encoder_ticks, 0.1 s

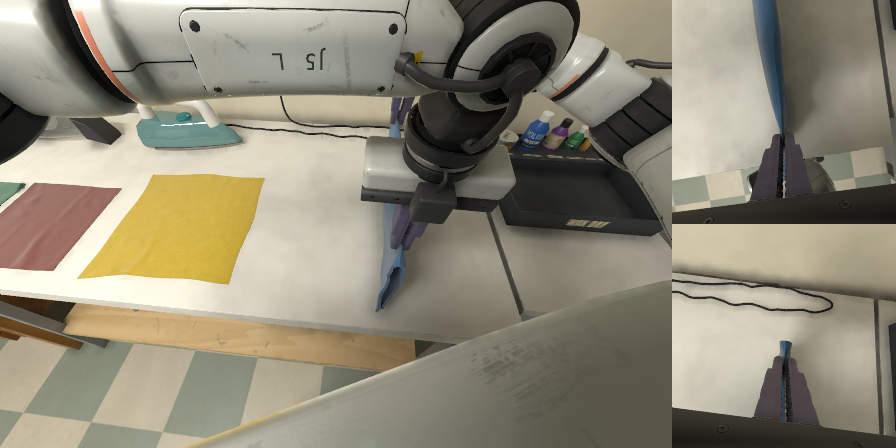R joints 82 44 -66 87 -120 97 61, 613 -314 162, 38 -17 -91, -42 -91 0, 6. L joints 108 -16 -88 87 -81 86 -102, 314 -176 159, 13 -6 -99, -42 -91 0, 4. Torso joints 365. Base. Head -17 52. Camera 141 -23 466, 58 -18 -79, -30 -95 0
2983,2544,1299,3037,688,3150,2740,6,3274,1867,1046,3035,1131,3030,890,4,365,0,0,2048,1849,2642

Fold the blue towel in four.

2980,2534,1295,3030,683,3146,2744,7,3269,1880,1041,3048,1126,3025,889,1,365,0,0,2048,1848,2642
